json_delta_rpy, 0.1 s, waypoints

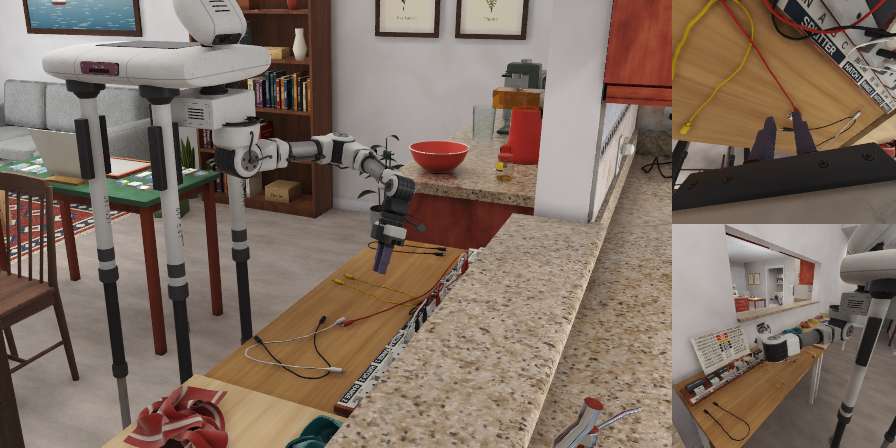R 661 31 845, -9 -37 -92, 73 -66 19, 24. Base. Camera 1321 -1523 1564, -43 84 -33, 89 45 -1

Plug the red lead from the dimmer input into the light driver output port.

{"arm": {"position": {"x": -21.4, "y": -67.5, "z": -41.7}, "rotation": {"roll": -9.2, "pitch": 15.9, "yaw": 8.6}}, "base": {"forward": -0.4, "left": -0.1, "turn_left": 0.0}}
